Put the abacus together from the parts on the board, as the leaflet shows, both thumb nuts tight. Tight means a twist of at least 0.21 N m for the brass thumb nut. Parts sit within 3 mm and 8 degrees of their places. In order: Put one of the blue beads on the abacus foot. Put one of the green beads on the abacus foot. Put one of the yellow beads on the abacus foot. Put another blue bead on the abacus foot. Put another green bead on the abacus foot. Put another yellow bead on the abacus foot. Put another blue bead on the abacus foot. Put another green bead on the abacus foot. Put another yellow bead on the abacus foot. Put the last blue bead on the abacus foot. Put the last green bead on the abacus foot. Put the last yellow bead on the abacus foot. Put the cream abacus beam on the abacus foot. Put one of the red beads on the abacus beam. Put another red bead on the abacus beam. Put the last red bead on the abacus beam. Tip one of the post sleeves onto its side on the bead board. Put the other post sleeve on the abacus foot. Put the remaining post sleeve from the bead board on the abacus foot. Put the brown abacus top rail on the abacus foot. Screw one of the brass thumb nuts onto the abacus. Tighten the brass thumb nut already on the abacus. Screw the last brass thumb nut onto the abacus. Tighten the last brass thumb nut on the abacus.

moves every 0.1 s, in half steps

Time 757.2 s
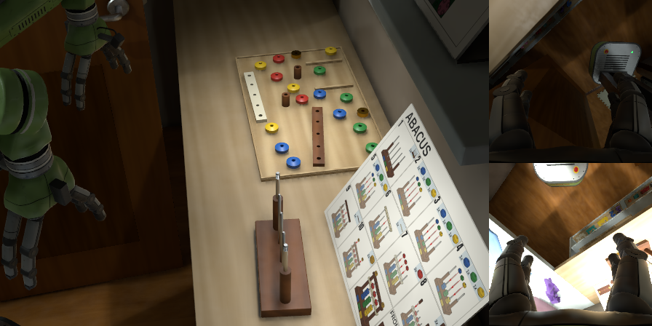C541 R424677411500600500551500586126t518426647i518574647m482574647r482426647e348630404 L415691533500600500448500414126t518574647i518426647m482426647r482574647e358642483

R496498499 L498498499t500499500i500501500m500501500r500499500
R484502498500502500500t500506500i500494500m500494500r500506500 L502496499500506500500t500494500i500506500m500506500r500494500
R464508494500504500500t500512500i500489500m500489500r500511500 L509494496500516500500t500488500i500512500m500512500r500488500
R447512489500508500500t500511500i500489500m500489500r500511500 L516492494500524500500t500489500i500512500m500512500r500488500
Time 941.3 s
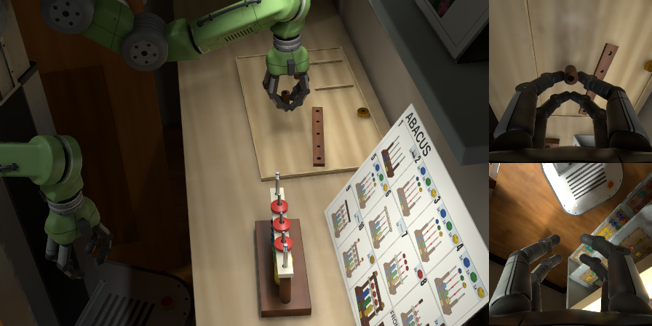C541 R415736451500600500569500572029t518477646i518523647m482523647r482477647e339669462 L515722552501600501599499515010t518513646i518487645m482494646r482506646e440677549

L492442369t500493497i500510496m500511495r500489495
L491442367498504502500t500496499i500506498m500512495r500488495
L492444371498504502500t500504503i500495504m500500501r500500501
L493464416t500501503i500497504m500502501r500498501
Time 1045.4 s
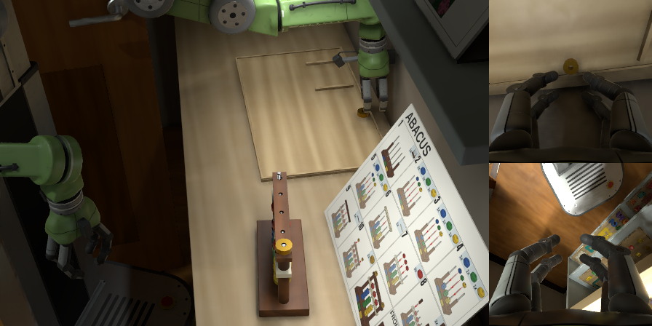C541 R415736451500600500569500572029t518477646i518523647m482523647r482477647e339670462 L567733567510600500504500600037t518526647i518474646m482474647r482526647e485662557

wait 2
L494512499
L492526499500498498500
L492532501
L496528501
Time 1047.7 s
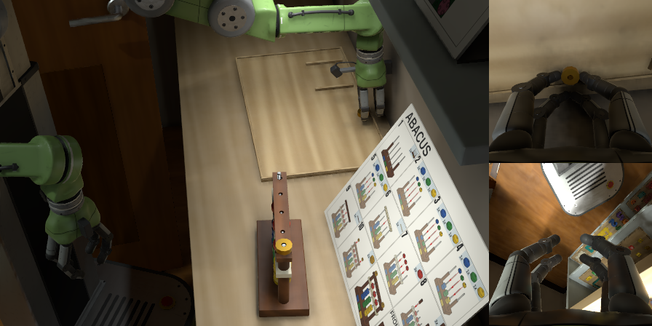C541 R415736451500600500569500572029t518477646i518523647m482523647r482477647e339670462 L566740567510599500503500600026t518520647i518479647m482492647r482507647e485663557

Lt500497499i500505498m500503498r500497498
Lt500492498i500512496m500509495r500491495
Lt500488496i500518494m500515492r500485492
L498498500i500517494r500485492
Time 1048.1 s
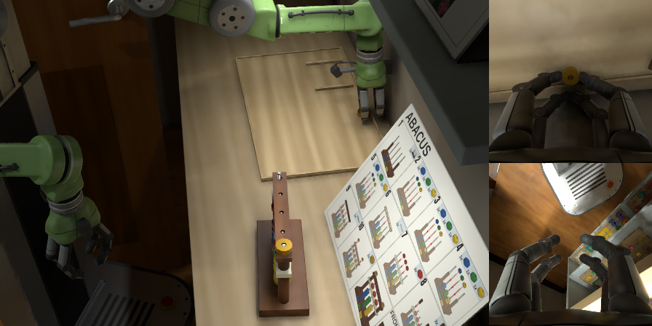C541 R415736451500600500569500572029t518477646i518523647m482523647r482477647e339670462 L566740567510599500503500600022t518519646i518481646m482494646r482505646e485663557

Lt500488496i500517494m500515493
Lr500485493
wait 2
L493472491
L485446479
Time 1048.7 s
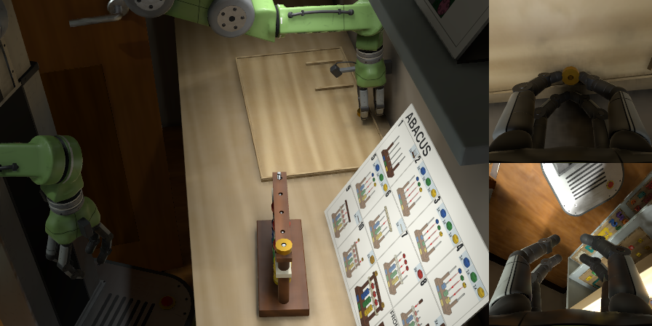C541 R415736451500600500569500572029t518477646i518523647m482523647r482477647e339670462 L566738566510599500503500600022t518518646i518481646m482494646r482505646e484664557

L470434449
L452436419500498500500
L441438401500496502500
L439440397500496502500
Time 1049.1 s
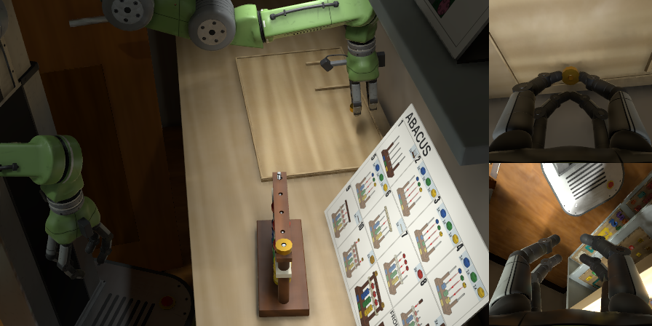C541 R415736451500600500569500572029t518477646i518523647m482523647r482477647e339670462 L558725552511599500502500600021t518518646i518481646m482494646r482505646e474668550

L439442397
L439444397500498502500
L439442399500496502500
L439442397
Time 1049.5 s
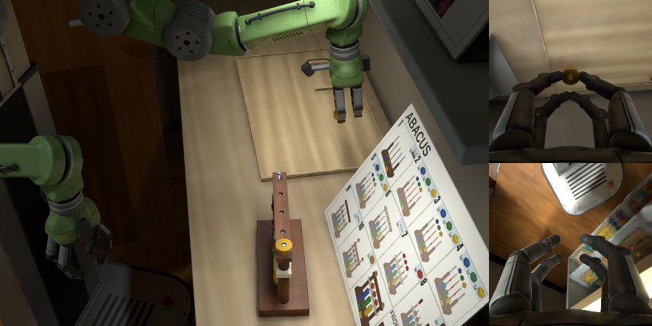C541 R415736451500600500569500572029t518477646i518523647m482523647r482477647e339670462 L546714531511599501500499600021t518518646i518481646m482494646r482505646e464668542

L439444397498496502500
L438450395
L436456393499496504500
L436460391e480480462
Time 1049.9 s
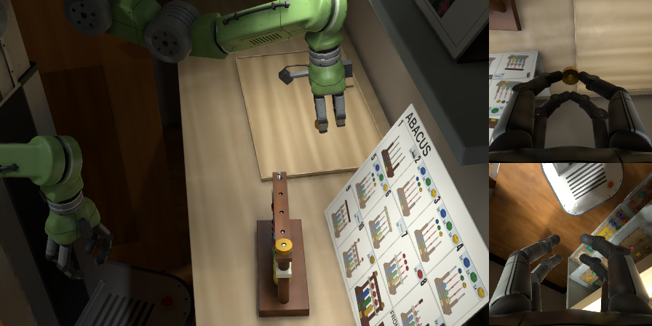C541 R415736451500600500569500572029t518477646i518523647m482523647r482477647e339670462 L533703510511599501497500600021t518518646i518481646m482494646r482505646e458664535

L434466390500498502500
L435472388498498502500
L435480388498496502500
L436486395
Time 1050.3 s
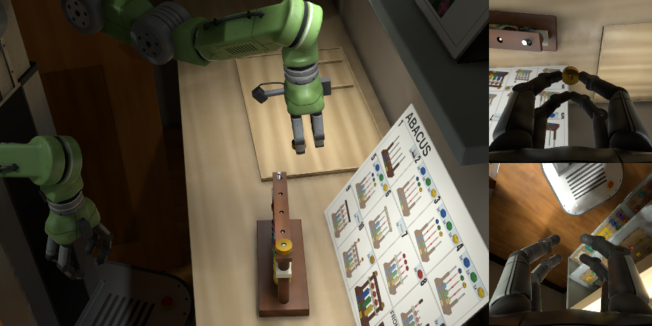C541 R415736450500600500569500572029t518477646i518523647m482523647r482477647e339670462 L521698487511599501495500600021t518518646i518481646m482494646r482505646e453660527

L447496415
L461504439
L481506469
L493502491
